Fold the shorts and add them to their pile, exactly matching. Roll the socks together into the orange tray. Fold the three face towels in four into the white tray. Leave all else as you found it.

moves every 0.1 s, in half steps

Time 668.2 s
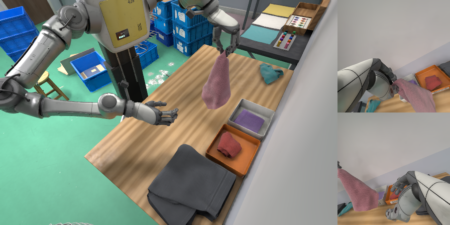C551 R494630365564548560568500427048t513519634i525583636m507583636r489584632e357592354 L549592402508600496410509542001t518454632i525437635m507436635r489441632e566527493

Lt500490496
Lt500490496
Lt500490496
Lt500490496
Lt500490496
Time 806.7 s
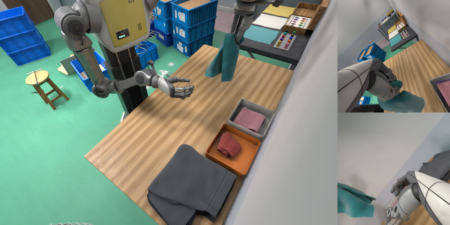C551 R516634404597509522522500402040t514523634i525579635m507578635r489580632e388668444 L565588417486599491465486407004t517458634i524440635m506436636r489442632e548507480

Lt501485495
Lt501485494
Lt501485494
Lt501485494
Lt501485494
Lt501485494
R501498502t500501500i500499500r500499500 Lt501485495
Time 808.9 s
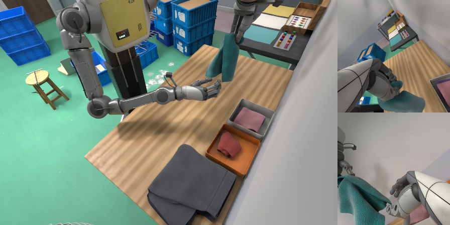C551 R543626398578505562562481424030t515528634i525573635m507574635r489574632e404653393 L565588417486599491465486407004t517458633i524440634m506436636r489442632e548507481

R517492495496490500500 Lt501485495
R508494499497494499500 Lt501485495
R502496499 Lt501485494
Lt501485494
Lt501485494
Lt501485494
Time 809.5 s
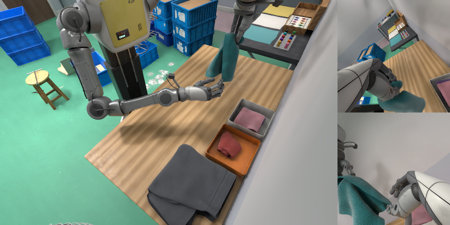C551 R546625397575506565565479427028t515529634i525573635m507573635r489573632e407650388 L564588417486599491465486407004t517458633i524440634m506436636r489442632e548507481

Lt501485495
Lt501485495
Lt501485495
Lt501485494
Lt501485494
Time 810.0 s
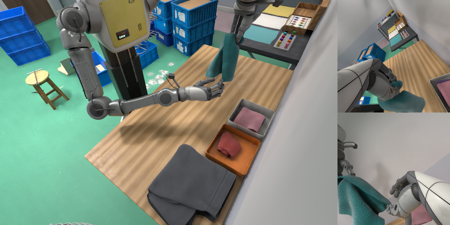C551 R546625397575506565565479427028t515529634i525573635m507573635r489573632e407650388 L565588417486599491465486407004t517458634i524440635m506436636r489441632e548507481

Lt501485494
Lt501485494
Lt501485494
Lt501485495
Lt501485495
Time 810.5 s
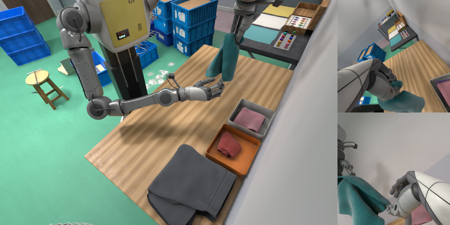C551 R546625397575506565565479427028t515529634i525573635m507573635r489573632e407650388 L565588417486599491465486407004t517458633i524440634m506436636r489442632e548507481

Lt501485495
Lt501485494
Lt501485494
Lt501485494
Lt501485494
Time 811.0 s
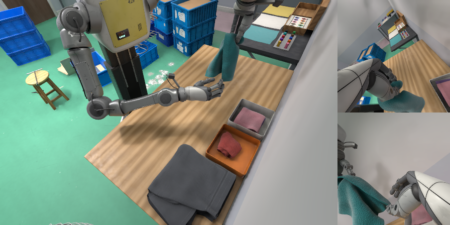C551 R546625397575506565565479427028t515529634i525573635m507573635r489573632e407650388 L565588417486599491465486407004t517458633i524440634m506436636r489442632e548507481

Lt501485495
Lt501485495
Lt501485495
Lt501485494
Lt501485494
Lt501485494
Lt501485494
Lt501485494
Lt501485495
Lt501485495
Lt501485495
Lt501485494
Lt501485494
Ri500499500m500499500 Lt501485494
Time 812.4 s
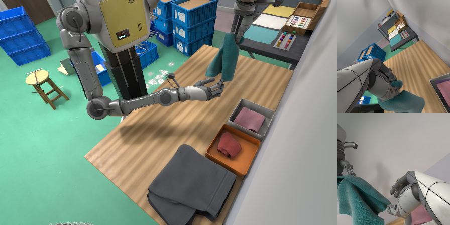C551 R546625397575506565565479427028t515529634i525573635m507573635r489573632e407650388 L565588417486599491465486407004t517458633i524440634m506436636r489442632e548507481

R503498507 Lt501485494
R509500511t500501500m500499500r500499500 Lt501485495
R514500518t500504499i500499500 Lt501485495
R517500519t501508498i500496499m500498499r500498500 Lt501485495
R517498519t500501500i500499500m500499500 Lt501485494
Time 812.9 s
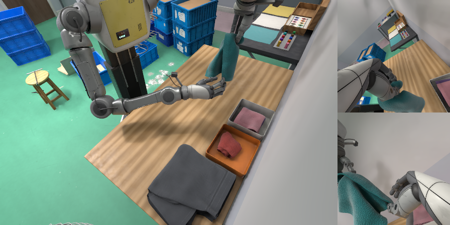C551 R549625401575506565565479427020t516534633i525570635m507571635r489572632e410651390 L565588417486599491465486407004t517458634i524440635m506436636r489441632e548507481

R518498516t500504499i500498499m500499499 Lt501485494
R518498512t500509498i500495499m500497500 Lt501485494
R516498506t499497501i500501501m500500501 Lt501485494
R515496504 Lt501485494
R514496503 Lt501485495
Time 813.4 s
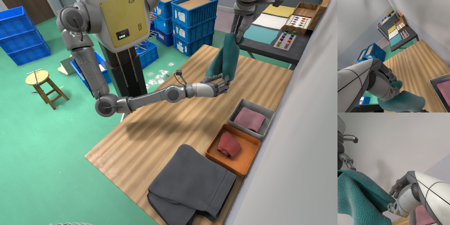C551 R554625403575506565565479427022t515532634i525570636m507570636r489571632e415651393 L565588417486599491465486407004t517458633i524440634m506436636r489442632e548507481

R512498503 Lt501485495
R510498502 Lt501485495
R508496503 Lt501485494
R505498502 Lt501485494
Lt501485494
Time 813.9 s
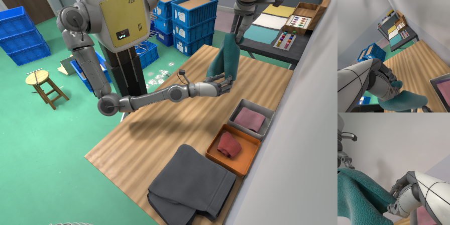C551 R557625403575506565565479427024t515531634i525571636m507571636r489571632e418650394 L565588417486599491465486407004t517458633i524440634m506436636r489442632e548507481

R498498501 Lt501485494
Lt501485495
Lt501485495
Rr500501500 Lt501485495
R491498495 Lt501485494
R482496488 Lt501485494
R473496479 L496498502t501485494
R470496476i500501500m500501500 Lt501485494
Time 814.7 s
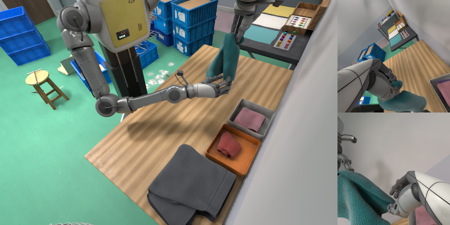C551 R555625401576506565565479427024t515531634i525571636m507571636r489572632e415650391 L565588417486599491466486407004t517458634i524440634m506436636r489442632e548507481

R467496475 Lt501485494
R466496478t500499500 Lt501485495
R469496483 Lt501485495
R472498490r500501500 Lt501485495
R474498500500502500500 Lt501485494
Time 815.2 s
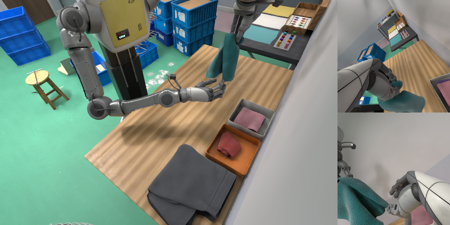C551 R546625395576506565565479427026t515530634i525572636m507572636r489572632e407649387 L564588417486599491466486407004t517458634i524440635m506436636r489441632e548507481

R474498505502506499500i500501500m500501500 Lt501485494
R470500511504510498500 Lt501485494
R467502514504514500500t500499500 Lt501485494
R465502520504520500500e479542568 Lt501485495
R463502520506522499500r500501500e483546586 Lt501485495
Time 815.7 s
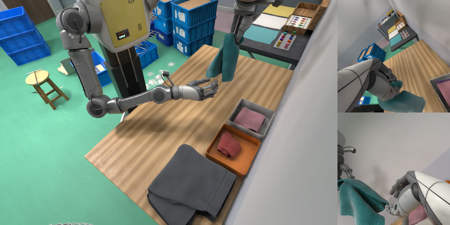C551 R539625397582505557557481420027t515529634i525572636m507572636r489573632e401656398 L564588417486599491466486407004t517458633i524440634m506436636r489442632e548507481

R461502521506526498500e486548609 Lt501485495
R460502524506528498500m500501500 Lt501485494
R463502525508530499500 Lt501485494
R465502524508530499500t500499500i500501500 Lt501485494
R466502523506530499500 Lt501485494
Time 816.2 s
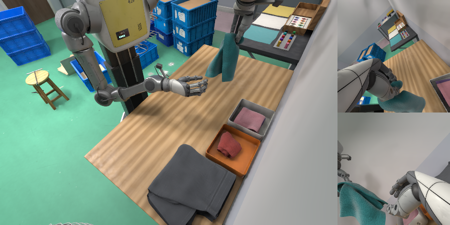C551 R530626402594501535535486407028t515529634i525573636m507573636r489574632e398667430 L564588417486599491466486407004t517458633i524440634m506436636r489442632e548507480

R470502522504530498500e512508628 Lt501485494
R481500512502520499500e500504550 Lt501485495
R493500505e487502464 Lt501485495
Re481498415 Lt501485495
Re477492397 Lt501485494
